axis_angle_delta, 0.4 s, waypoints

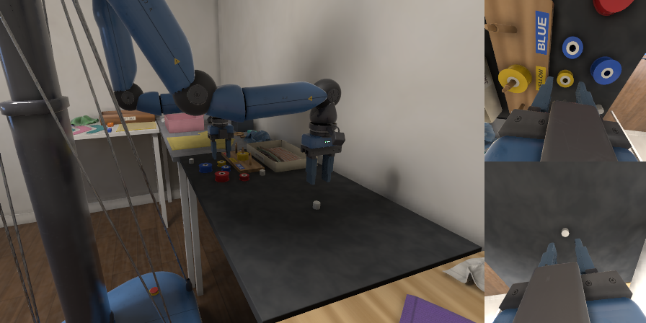R 563 -253 863, 0 0 -100, 100 0 0, 38. L 409 196 815, 0 0 -100, -100 0 0, 47. Base. Camera 135 -847 1151, 31 89 -32, 94 -33 -1

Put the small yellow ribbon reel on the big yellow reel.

right position: 0.0 0.0 0.0
left position: 0.0 0.0 -3.1
base: 0.0 0.0 0.0
